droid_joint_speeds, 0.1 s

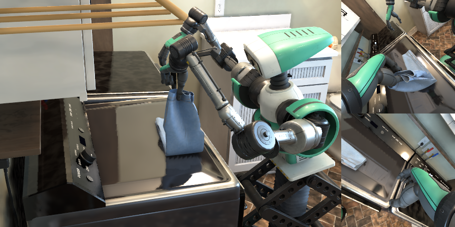R joints 150 88 -85 121 -81 103 -147, 383 -345 1136, -2 0 -100, 100 1 -2, 68, tips 15 5 124, 21 88 125, 4 88 126, -12 89 122, -28 90 109. L joints 112 27 -45 74 111 -106 -29, 491 79 1187, 0 -4 -100, 4 100 -4, 0, tips 15 -35 126, 25 -50 126, 7 -51 127, -10 -43 56, -22 -42 51. Torso joints 165. Base. Camera 860 1333 1734, -24 -87 -43, -97 26 1

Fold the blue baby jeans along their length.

[0.00, 0.00, 0.00, -0.01, 0.00, -0.01, -0.01, 0.29, 0.000, 0.000, 0.000, 0.000, 0.000, 0.000, 0.000, 0.000, 0.000, 0.000, 0.000, 0.000, 0.000, 0.000, 0.000, 0.11, -0.11, -0.05, -0.13, -0.04, -0.06, 0.01, 1.00, 0.000, 0.000, 0.000, 0.000, 0.000, 0.000, 0.000, 0.000, 0.000, 0.000, 0.000, 0.000, 0.000, 0.000, 0.000, 0.000, 0.000, 0.000, 0.00]
